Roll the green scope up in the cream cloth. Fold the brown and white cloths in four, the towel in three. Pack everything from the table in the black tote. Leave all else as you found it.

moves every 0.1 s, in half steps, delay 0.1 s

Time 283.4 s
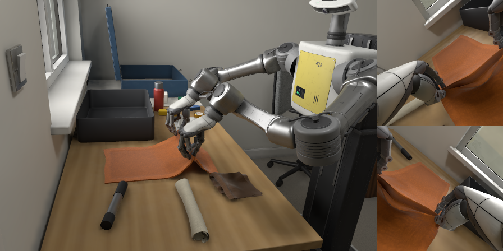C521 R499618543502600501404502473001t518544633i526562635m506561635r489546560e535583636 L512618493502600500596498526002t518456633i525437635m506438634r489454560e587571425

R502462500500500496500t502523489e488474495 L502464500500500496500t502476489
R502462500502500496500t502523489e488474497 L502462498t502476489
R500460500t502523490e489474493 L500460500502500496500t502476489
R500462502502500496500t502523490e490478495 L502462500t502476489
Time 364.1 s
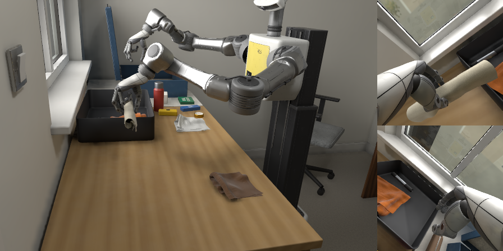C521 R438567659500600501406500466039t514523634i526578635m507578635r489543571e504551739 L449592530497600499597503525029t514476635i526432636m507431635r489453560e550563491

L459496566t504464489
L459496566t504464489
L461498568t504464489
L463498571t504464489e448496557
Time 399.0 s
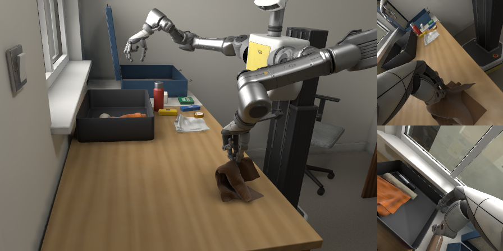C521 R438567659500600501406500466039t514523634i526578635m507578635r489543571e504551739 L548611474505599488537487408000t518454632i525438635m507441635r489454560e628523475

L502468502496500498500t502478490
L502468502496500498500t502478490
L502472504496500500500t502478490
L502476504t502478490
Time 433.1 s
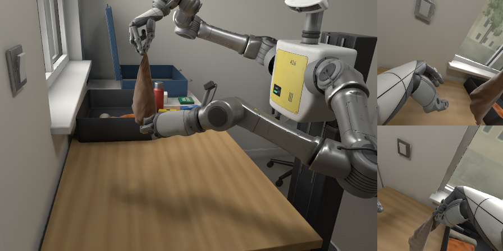C521 R467537518504598480402500478000t518547634i528555636m507551634r489547560e504520617 L487583463470553579594501535044t514479635i526419636m507419636r489456571e610581409

Rt503527487
Rt503527487
Rt503527487
Rt503527487
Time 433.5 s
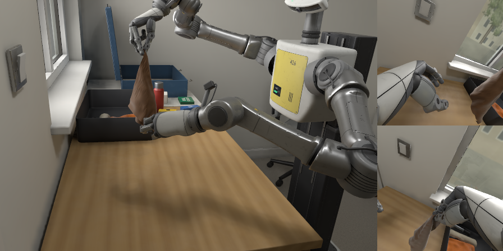C521 R467537518504598480402500478000t518547634i528555636m507551634r489547560e504520617 L487583463470553579594501535044t514479635i526419636m507419636r489456571e610581409

Rt503527487
Rt503527487
Rt503527487
Rt503527487
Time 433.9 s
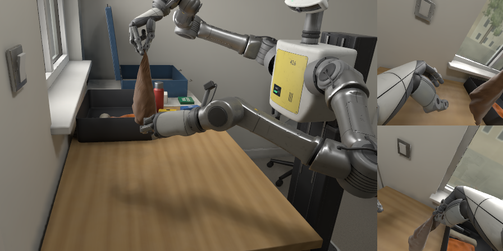C521 R467537518504598480402500478000t518547634i528555636m507551634r489547560e504520617 L487583463470553579594501535044t514479635i526419636m507419636r489456571e610581409

Rt503527487
Rt503527487
Rt503527487
Rt503527487
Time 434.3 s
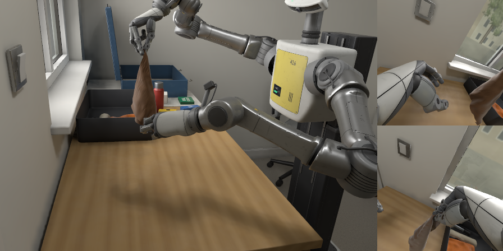C521 R467537518504598480402500478000t518547634i528555636m507551634r489547560e504520617 L487583463470553579594501535044t514479635i526419636m507419636r489456571e610581409

Rt503527487
Rt503527487
Rt503527487
Rt503527487
Rt503527487
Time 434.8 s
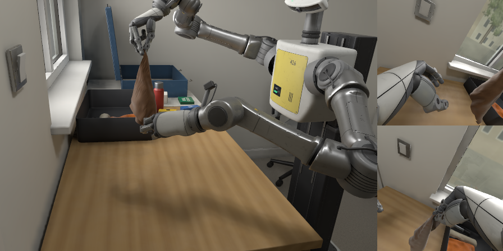C521 R467537518504598480402500478000t518547634i528555636m507551634r489547560e504520617 L487583463470553579594501535044t514479635i526419636m507419636r489456571e610581409

Rt503527487
Rt503527487
Rt503527487
Rt503527487
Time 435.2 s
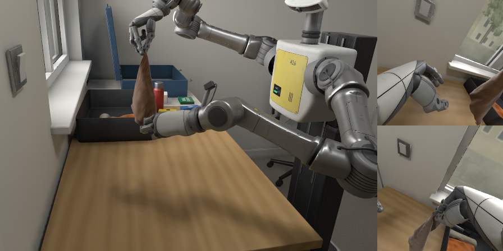C521 R467537518504598480402500478000t518547634i528555636m507551634r489547560e504520617 L487583463470553579594501535044t514479635i526419636m507419636r489456571e610581409

Rt503527487
Rt503527487
Rt503527487
R504498504500496500500t503527487
R504498504500490500500t503527487
R504498504500484502500t503527487
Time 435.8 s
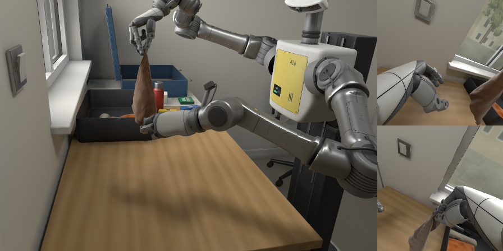C521 R467537518504598480403500477000t518547634i528555636m507551634r489547560e504520617 L487583463470553579594501535044t514479635i526419636m507419636r489456571e610581409

R504498504502480502500t503527487
R506498505502474502500t503527487
R506498503500470502500t503527487
R506498505500470502500t503527487
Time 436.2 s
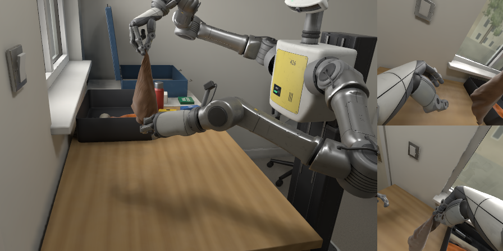C521 R468537518506598482407499464000t518547634i528555636m507551634r489547560e504522619 L487583463470553579594501535044t514479635i526419636m507419636r489456571e610581409

R506498505500470502500t503527487
R508498505500470502500t503527487
R508498505500470502500t503527487
R506500505502470502500t503527487
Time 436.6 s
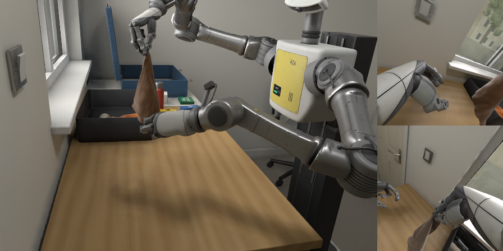C521 R469537518508598483417498444000t518547634i528555636m507551634r489547560e504524622 L487583463470553579594501535044t514479635i526419636m507419636r489456571e610581409

R506498503502468502500t503527487
R506498503500468502500t503527487e500504502
R506498505500470502500t503527487
R508498505500470502500t503527487
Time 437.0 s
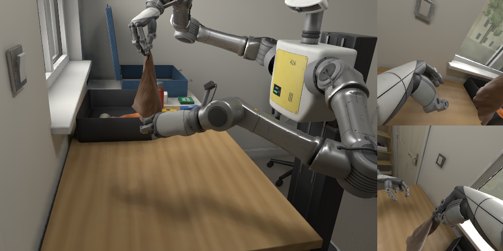C521 R470537518510599487431497427000t518547634i528555636m507551634r489547560e503525623 L487583463470553579594500535044t514479635i526419636m507419636r489456571e610581409

R508498505500468502500t503527487
R506498503500468502500t503527487
R506498503502470502500t503527487
R506498505502470502500t503527487
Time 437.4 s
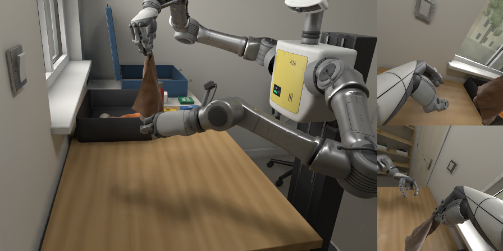C521 R471537519511599489449496414000t518548634i528555636m507551635r489547560e503526623 L487583463470553579594501535044t514479635i526419636m507419636r489456571e610581409

R508498505502470502500t503527487
R508498505500470502500t503527487
R508498503500470502500t503527487
R506498503502468502500t503527487
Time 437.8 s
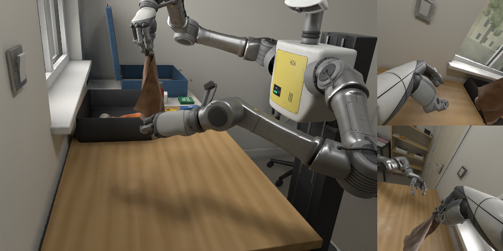C521 R472537519511599492469496405000t518548634i528555636m507551635r489547560e503528620 L487583463470553579594501535044t514479635i526419636m507419636r489456571e610581409

R506498503502468502500t503527487
R508498503500470502500t503527487
R508498505500470502500t503527487
R508498505502468502500t503527487
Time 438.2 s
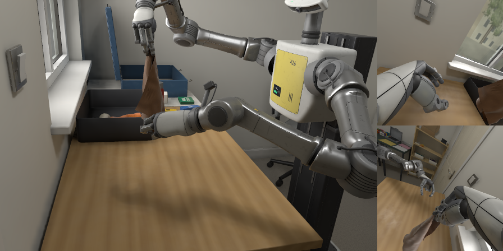C521 R473538519511599496490497401000t518548634i528555636m507551635r489547560e502528617 L487583463470553579594501535044t514479635i526419636m507419636r489456571e610581409

R506498505502468502500t503527487
R506498505502470502500t503527487
R508498503502470502500t503527487
R508498505502470502500t503527487
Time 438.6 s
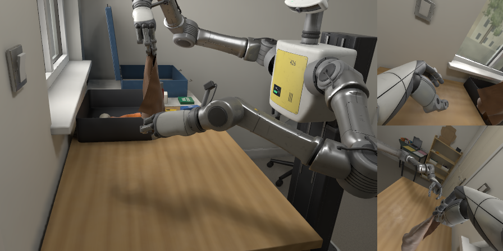C521 R474537520510600499515498401000t518548634i528555636m507551635r489547560e502528610 L487583463470553579594501535044t514479635i526419636m507419636r489456571e610581409

R508498505502470502500t503527487
R508498505500470502500t503527487
R508498503500468502500t503527487
R508498503502470502500t503527487
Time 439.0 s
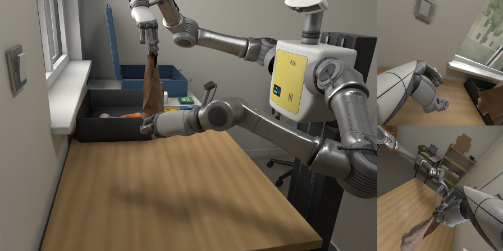C521 R475537520508600501534498406000t518548634i528555636m507551635r489547560e502528606 L487583463470553579594501535044t514479635i526419636m507419636r489456571e610581409

R506498503502474502500t503527487
R506498505502478502500t503527487
R506498505500482502500t503527487
R506498505500488502500t503527487
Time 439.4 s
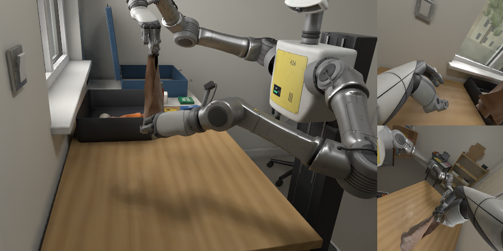C521 R475538520507600503551500414000t518548634i528555636m507551635r489547560e503526600 L487583463470553579594501535044t514479635i526419636m507419636r489456571e610581409

Rt503527487
Rt503527487
Rt503527487
Rt503527487
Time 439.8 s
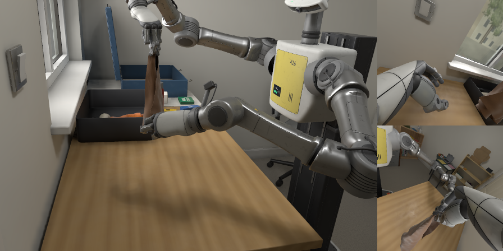C521 R476537520506600504556500417000t518548634i528555636m507551635r489547560e503526599 L487583463470553579594501535044t514479635i526419636m507419636r489456571e610581409

Rt503527487
Rt503527487
Rt503527487
Rt503527487
